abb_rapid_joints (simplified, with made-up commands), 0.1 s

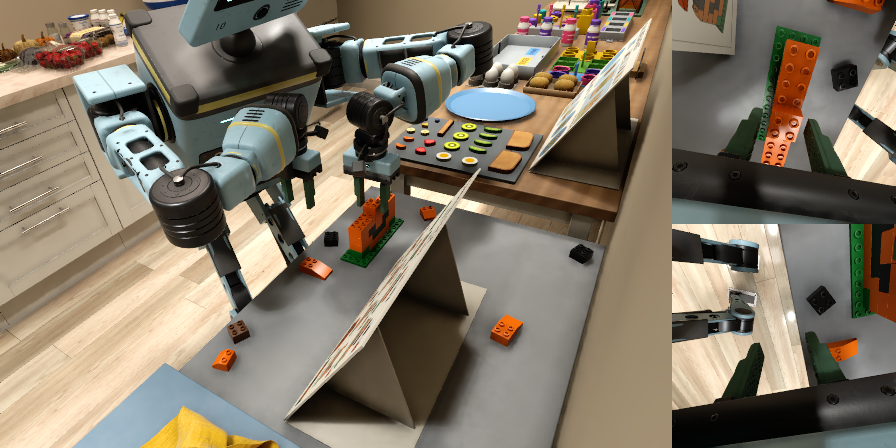R joints 116 4 -86 129 -93 97 13, 260 24 111, 0 0 -100, 92 38 1, 48. L joints 133 41 -102 132 92 -80 23, 371 142 103, -1 0 -100, -93 -38 1, 48. Torso joints 327. Base. Camera 1032 -372 652, -69 43 -58, 58 81 -8
T_ROB_R: MoveAbsJ [116.0,3.7,-85.9,129.2,-93.0,97.0,12.7], v10, fine, tool0;
T_ROB_R: g_MoveTo 47.9;
T_ROB_L: MoveAbsJ [132.6,40.7,-102.4,132.4,92.2,-80.3,23.0], v10, fine, tool0;
T_ROB_L: g_MoveTo 47.9;
Set_torso [326.7];
Set_base [0.0,0.0,0.0];

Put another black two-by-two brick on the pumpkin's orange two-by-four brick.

T_ROB_R: MoveAbsJ [115.9,3.4,-86.3,128.0,-93.5,96.7,9.8], v50, fine, tool0;
T_ROB_L: MoveAbsJ [136.2,42.7,-101.2,130.7,96.9,-81.9,17.9], v150, fine, tool0;
T_ROB_L: g_MoveTo 52.9;
Set_base [-0.1,0.2,0.0];
